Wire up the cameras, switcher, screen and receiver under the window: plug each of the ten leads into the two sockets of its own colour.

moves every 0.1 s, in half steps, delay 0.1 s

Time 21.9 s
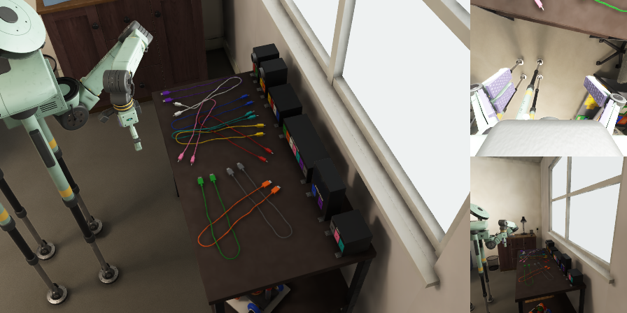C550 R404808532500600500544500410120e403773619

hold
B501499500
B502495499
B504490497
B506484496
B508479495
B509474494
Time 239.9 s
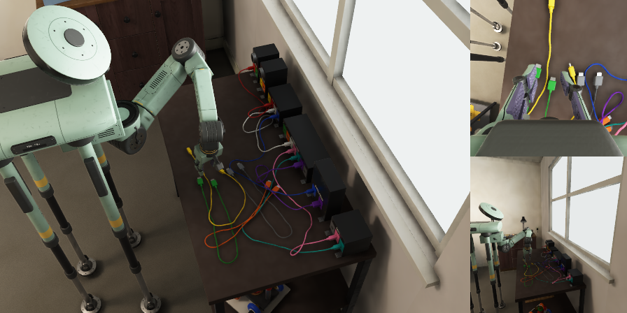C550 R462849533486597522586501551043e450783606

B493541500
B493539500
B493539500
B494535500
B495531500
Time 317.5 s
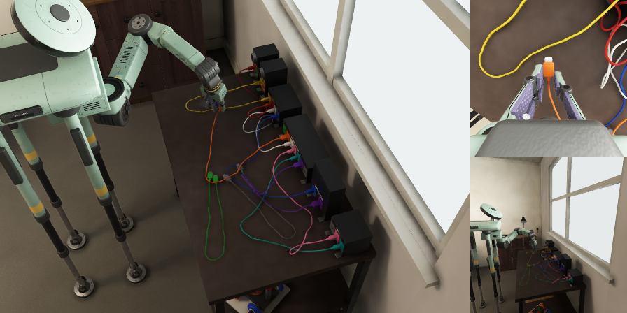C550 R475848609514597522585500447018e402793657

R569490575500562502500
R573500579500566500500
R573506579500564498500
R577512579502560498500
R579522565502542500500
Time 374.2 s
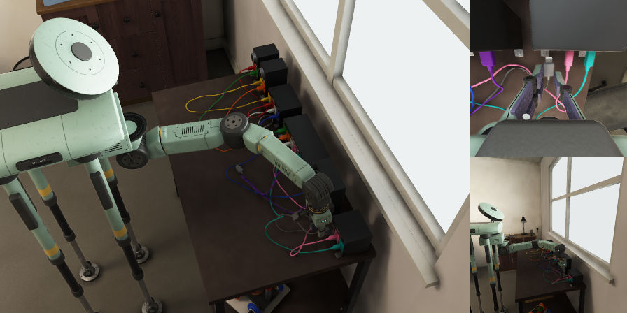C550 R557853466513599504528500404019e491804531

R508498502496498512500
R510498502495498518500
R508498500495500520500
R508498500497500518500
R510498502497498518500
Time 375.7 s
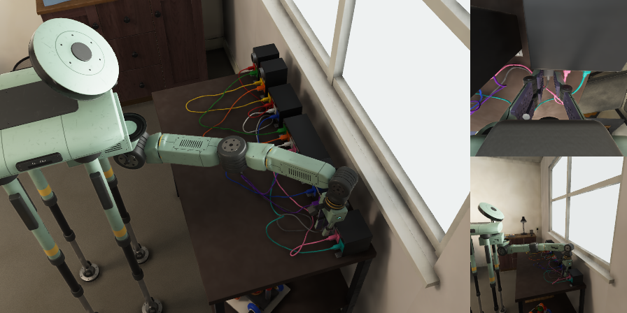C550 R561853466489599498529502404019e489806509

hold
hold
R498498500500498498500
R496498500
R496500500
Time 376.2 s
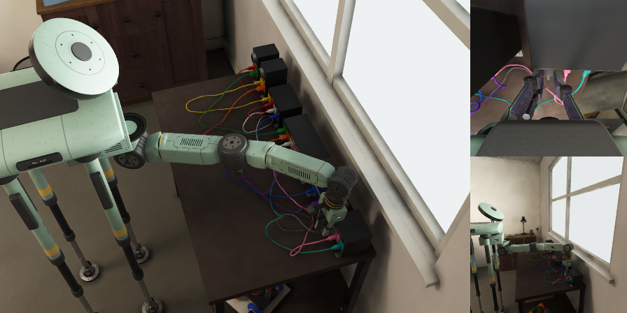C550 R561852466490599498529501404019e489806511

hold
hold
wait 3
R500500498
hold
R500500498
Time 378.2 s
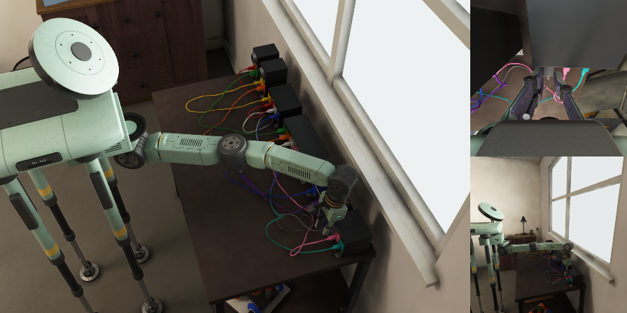C550 R561851466489599498530501405019e489805508

R502500500500500498500
hold
hold
R502500500500500498500
hold
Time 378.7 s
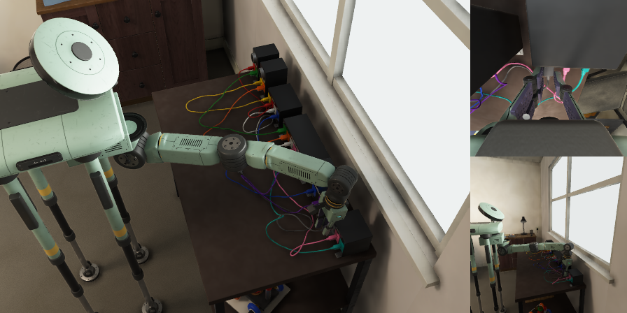C550 R561851466489599498530502405019e489805508

R502500502
R504498502500500498500
R506498504
R508498506498500496500
R510500506
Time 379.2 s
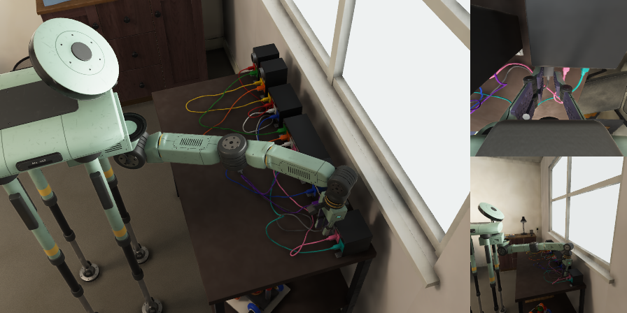C550 R561851466490599498529502404019e489805509

hold
hold
R512500506502500494500
R514502505500498490500
R518500505502496494500
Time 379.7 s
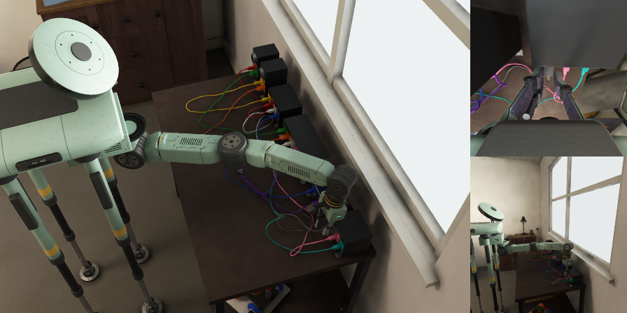C550 R561851466490599497529500404019e489805511

R518500505502494500500
R516500505
R514502507500500494500
R514502507500502492500
hold
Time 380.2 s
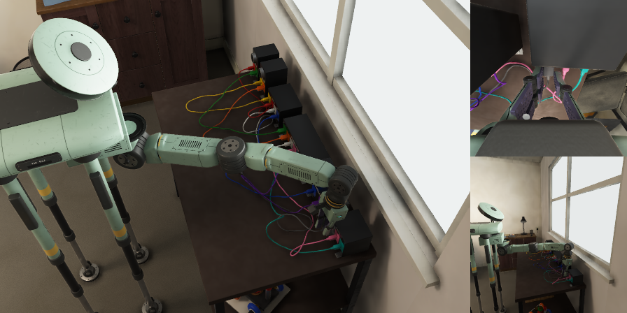C550 R561851466489599498531501405019e488805507

hold
hold
R520502507502498496500
R520502507504498496500
R524504507502502490500
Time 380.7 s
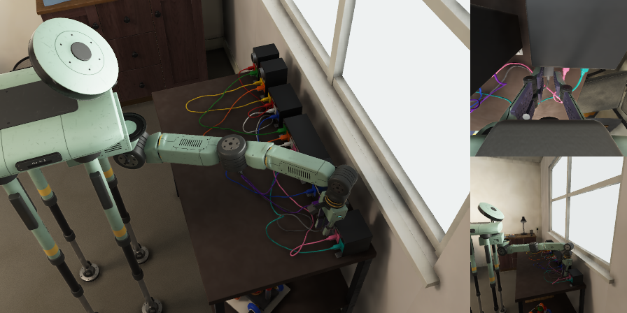C550 R561851466489599498530501405019e488805506

R520504509497504484500
R516504511
R516502509500500492500
hold
hold
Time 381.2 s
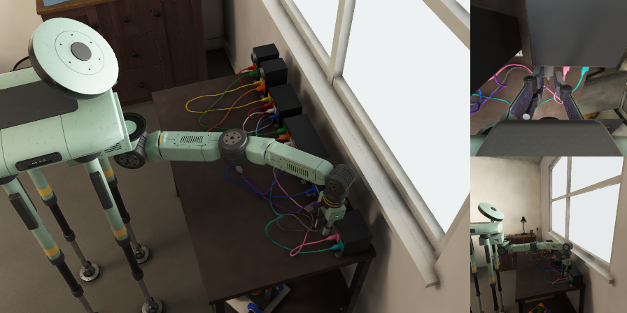C550 R561851466491600497529500404019e490805513

R518502509502498492500
R520502509501498486500
R522504509503496482500
R524502509506494490500
R526500507506490500500
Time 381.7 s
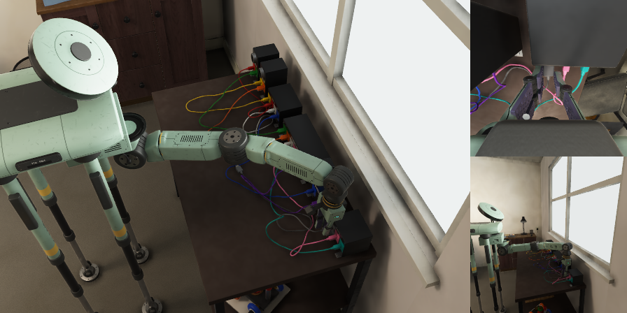C550 R561851466495600499530500405019e490805516

R524500509504492498500
R522502511500500490500
hold
R522502511
R522502511502498490500
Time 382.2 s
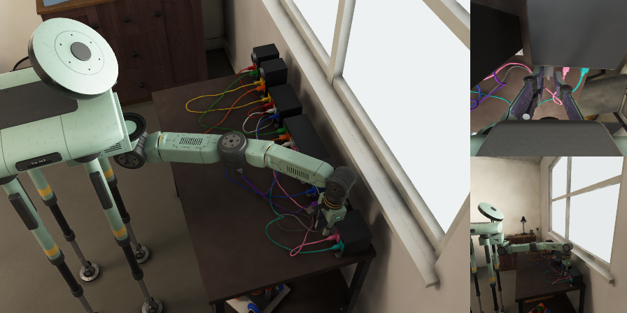C550 R561851466492600499531502405019e489805511

hold
hold
R528502511504496494500
R530502511506498496500
R529504513504502488500
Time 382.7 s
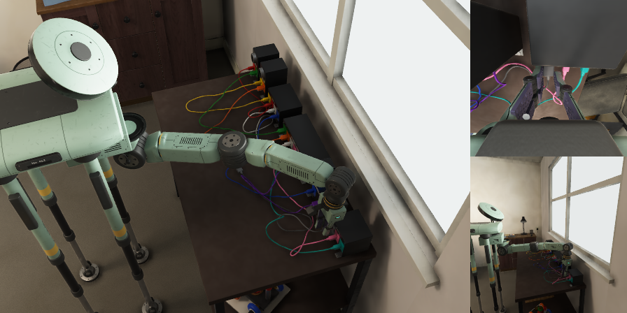C550 R561851466491600500531502405019e489805509

R527506515497506478500
R527504515493504478500
R529504513500498488500
R528502511506496492500
R528502511504496492500
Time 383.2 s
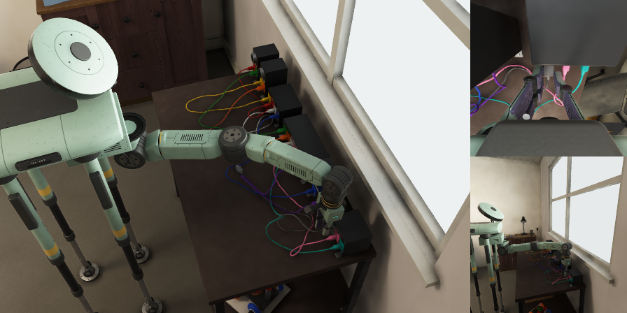C550 R561851466495600499529500404019e490805516

hold
hold
R529506515501502480500
R531506517499506474500
R535504515501500486500
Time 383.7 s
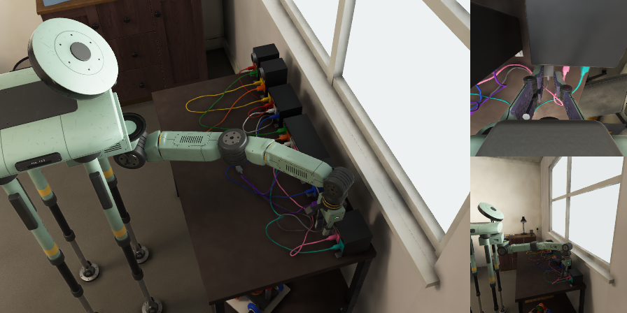C550 R561851466496600500529501404019e490805516

R536500511508492500500
R535502513506494496500
R533504515499502486500
hold
hold
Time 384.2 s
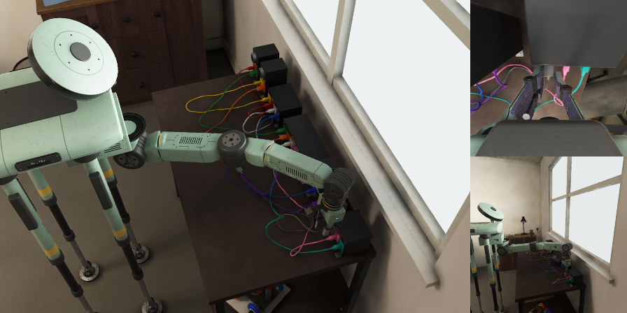C550 R561851466495600501528502404019e490805514

R533504515501500486500
hold
hold
R516502509502500490500
R500502504500500492500
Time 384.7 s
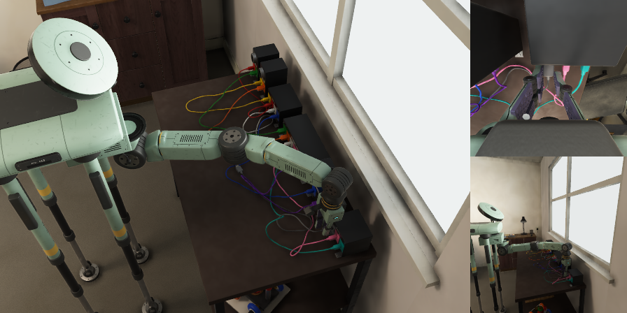C550 R561851466496600500528501404019e490805516

R488500500500500496500
R480498499
R484496495
hold
R498500500498500502500
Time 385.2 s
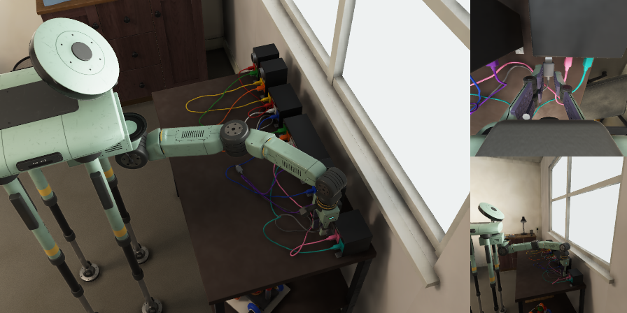C550 R558851466499600501528501404019e491804523

hold
R500500500
hold
hold
hold
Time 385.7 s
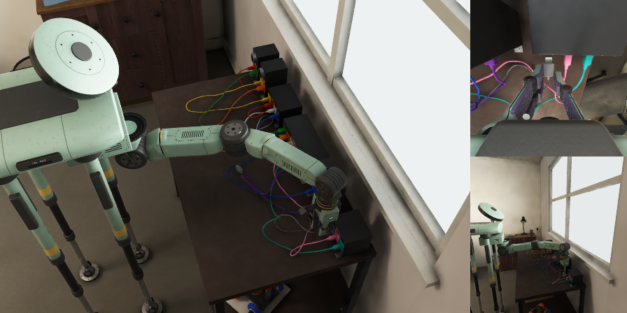C550 R558851465498600500528500404019e491804523

R502500500
R508502502498498504500
R510502504
R510502504498498504500
R510500504498500504500
R510502504
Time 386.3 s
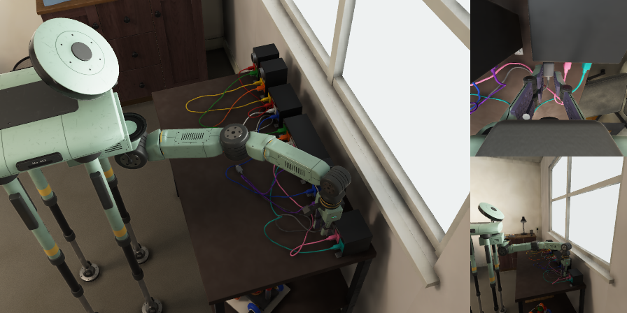C550 R560851466495600498529500404019e491805520

R510502504
R512500504
R514500505500498496500
R518502505
R500500500500500496500
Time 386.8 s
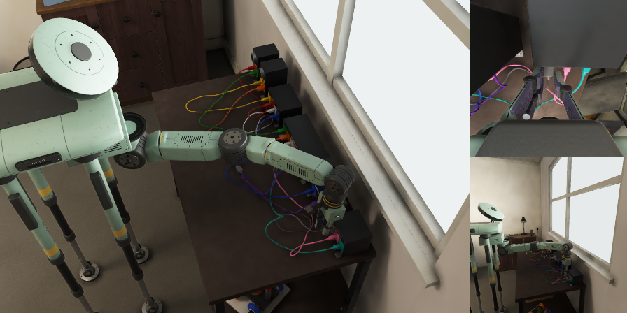C550 R561852466493600498529500404019e490805515

hold
hold
R502498502500500500500
hold
hold
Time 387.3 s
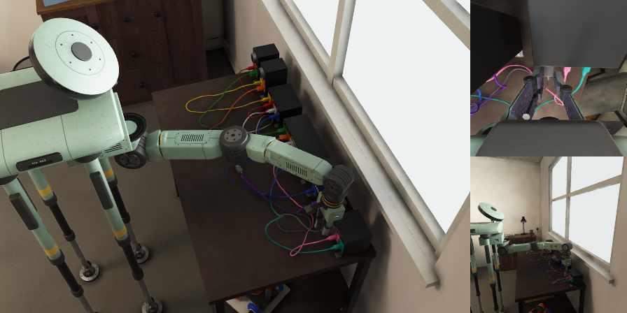C550 R561852466494600498529500404019e490805517

R506498504500498498500
R510498504
R514500505502500496500
R518500507502500494500
R524502509502500488500
R530502511499500484500
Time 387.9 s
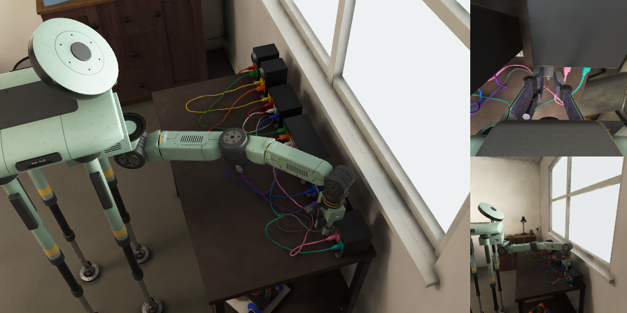C550 R561852466493600498529500404019e490805515

R536502511502498490500
R536500511504496496500
R536502511502500488500
R533504513499502480500
hold
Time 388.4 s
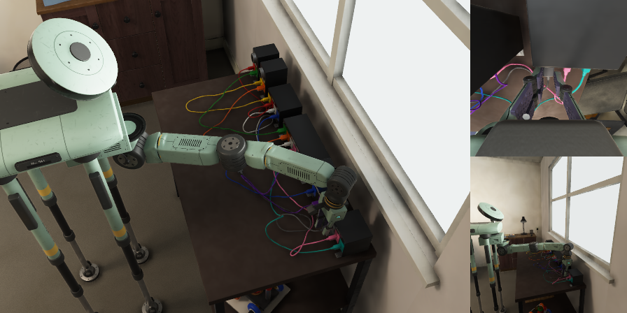C550 R561851466491600499529502404019e489805510

R535502513502498488500
hold
hold
hold
R514500505502498492500
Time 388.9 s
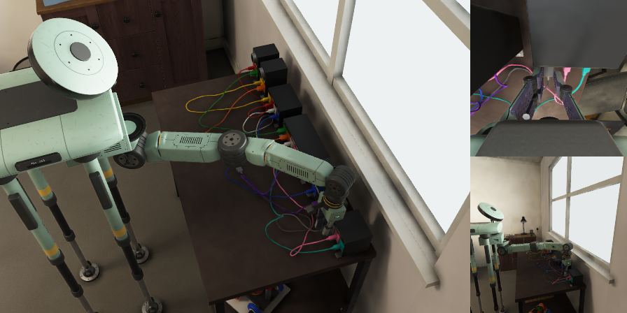C550 R561851466492600499529501404019e490805513

R496498500500500496500
R492498500500500498500
R494498500
hold
hold
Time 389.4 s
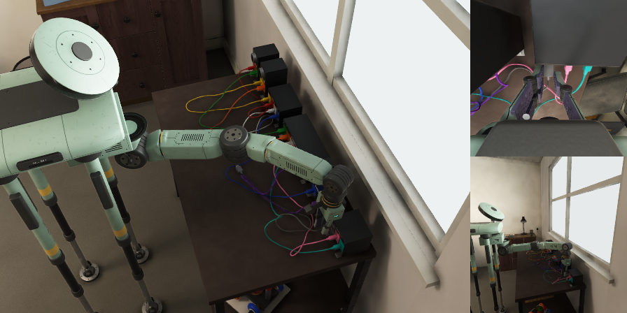C550 R560851467493600499529501404019e491805517

R500500500
hold
hold
R498500498
hold
hold
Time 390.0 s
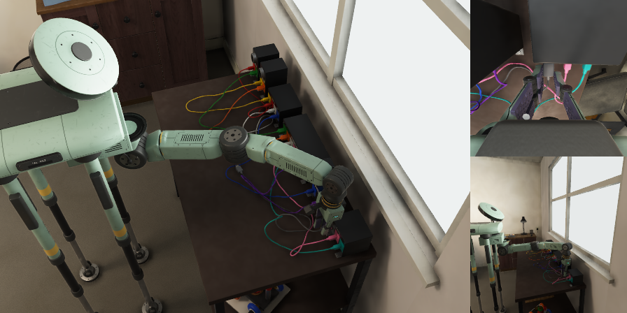C550 R560851466493600499529501404019e490805517

hold
R502500500
R504500502
R506500502
R506500502
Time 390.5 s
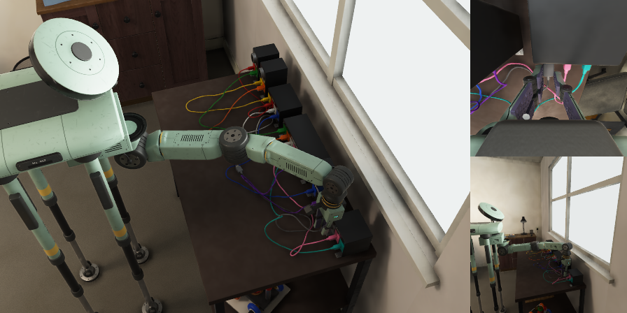C550 R560851466493600499529501404019e490805517

R506500500
R506500500
R506500502
hold
hold
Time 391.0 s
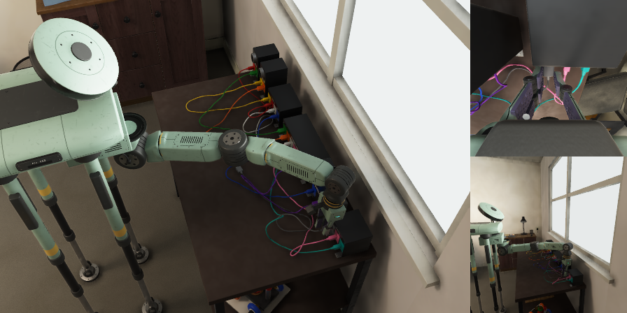C550 R561851466492600499529501404019e490805514

hold
R506500502
hold
R506502502
R506502504
R504502506
R504500504
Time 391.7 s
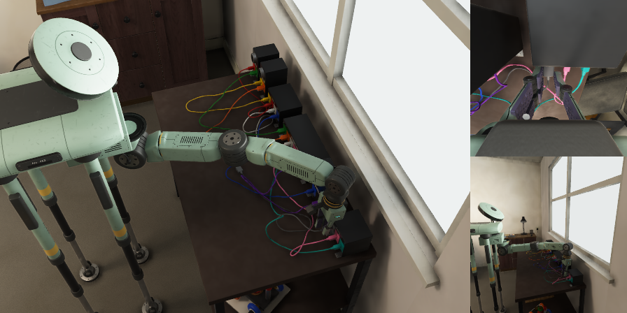C550 R561851466492600499529501404019e490805513

R506498504
hold
R506498502
R506498500
hold
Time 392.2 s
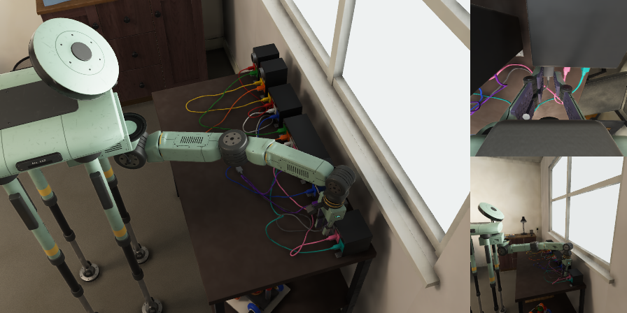C550 R561851466492600498529501404019e490805513

R506498500
R508500500
R506502500
hold
R506504504
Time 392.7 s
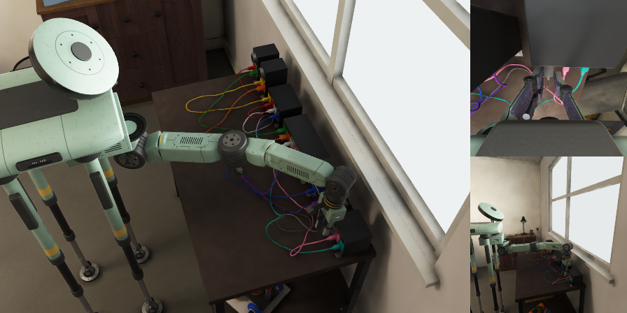C550 R561851466492600499529501404019e489805512

R504506506
R504506508
R504504510
R504502510
R504500510
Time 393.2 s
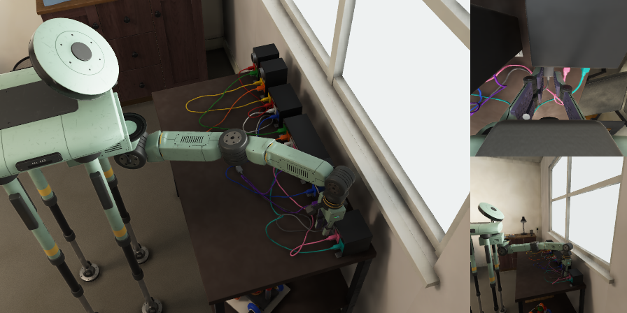C550 R561852466492600498529500404019e490805514

R504498510
R504496508
R504494506
R506494504
R506492502
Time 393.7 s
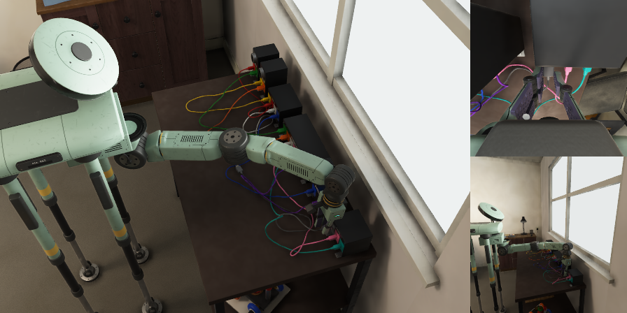C550 R561851467492600498529501404019e490805515

R508494500
R508494498
hold
R506498496
R508500496
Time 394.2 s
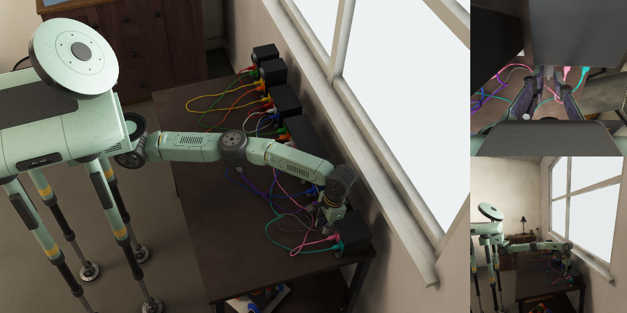C550 R561850466492600499529501404019e490805513

hold
R506502498
R506504500
R506506502
R504506504
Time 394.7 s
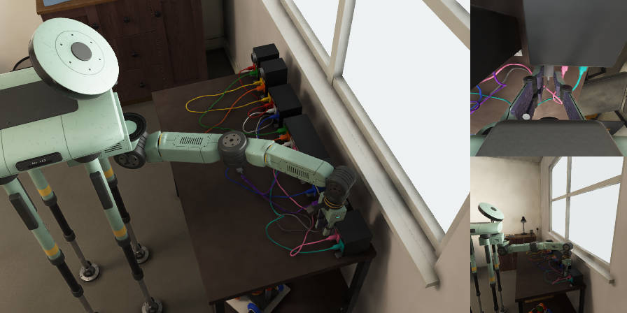C550 R561851465492600499529501404019e489805511

R504508506
R504508506
R504506506
R504506506
R506504508
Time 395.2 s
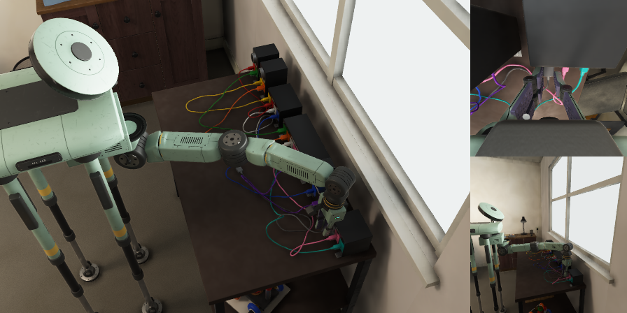C550 R561852466493600498529501404019e490805513

R504504508
hold
R504504508
R504504508
R504502510
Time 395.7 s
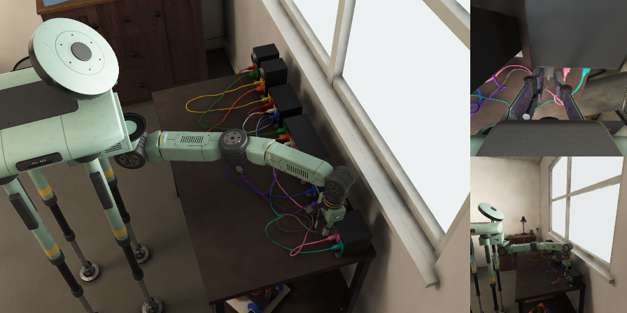C550 R561852466492600498528500404019e490805514

hold
R504498508
R504498504
R506498504500498498500
R508500504
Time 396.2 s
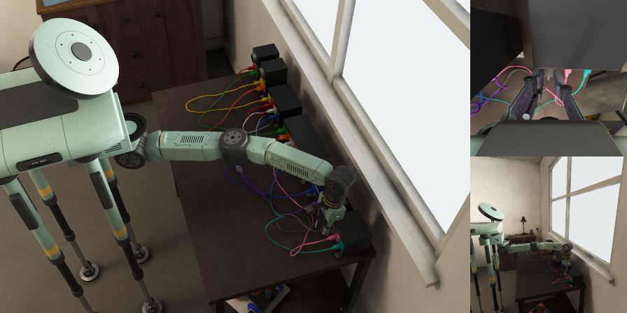C550 R561852467492600498529501404019e490805515

R508500504498500498500
R508500504
R510500504
R510500504500498500500
R510500506
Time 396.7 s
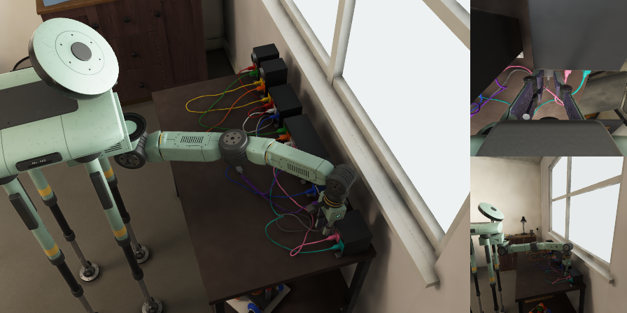C550 R561852467491600497529500404019e490806514

R510500506500500500500
R508502506500500500500
R508502506500498502500
R508502506500498502500
R508502506500498502500
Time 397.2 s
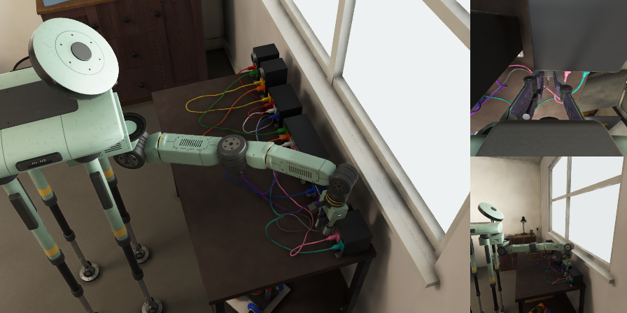C550 R562852467487599495530499404019e489806508

R506504506500498500500
R506504506500498500500
hold
hold
hold
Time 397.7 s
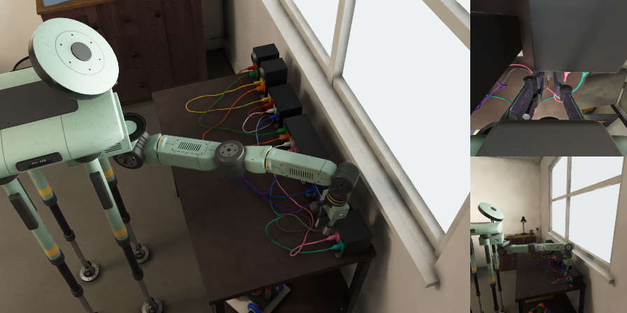C550 R562852467486599494530499405019e487806502

hold
hold
hold
hold
hold
R506504506
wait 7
R506502506
hold
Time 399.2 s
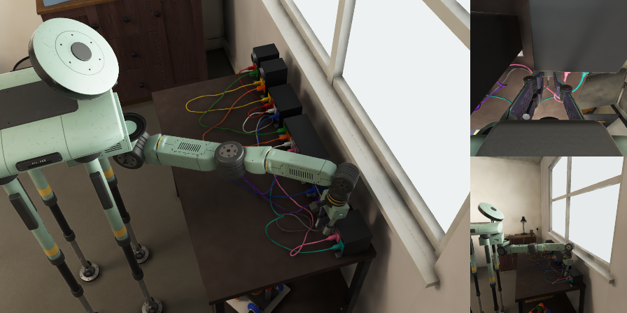C550 R562852467486599494530499405019e487806501

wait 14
R506502508
R506500508
R506498508
hold
R506496508
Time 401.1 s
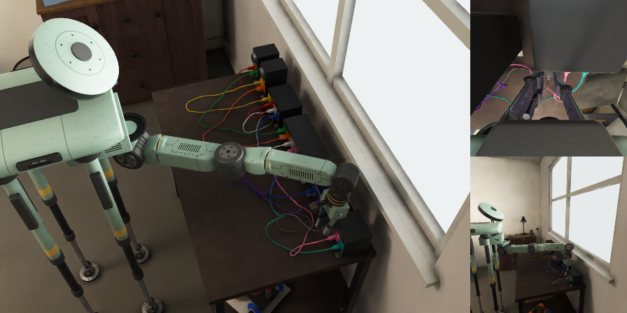C550 R562852467486599494530499405019e486806500

hold
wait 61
R508498506504498494500e491498468
R508498506506500492500e480498445
R510498506e482498461
R510498506e493498486
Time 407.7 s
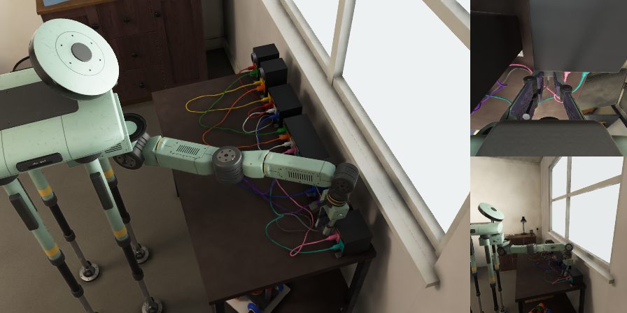C550 R562852467487599495530499404019e484806495

Re498500498
hold
hold
R512498506502498494500
hold
